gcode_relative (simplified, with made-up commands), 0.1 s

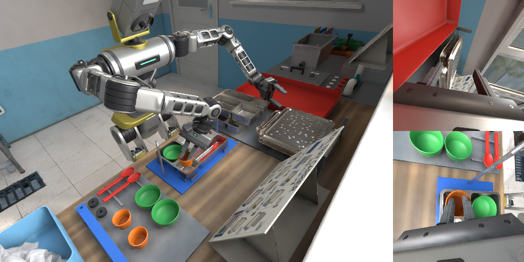R 393 -102 894, -18 -51 -84, -91 -24 34, 19. L 475 484 904, 94 -31 -16, 15 -5 99, 72. Base. Camera 842 -453 1448, -58 54 -61, 72 69 -7

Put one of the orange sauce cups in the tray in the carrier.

T1 G91 G1 X0.5 Y0.6 Z-5.1 A0.0 B0.0 C0.0 S23.6
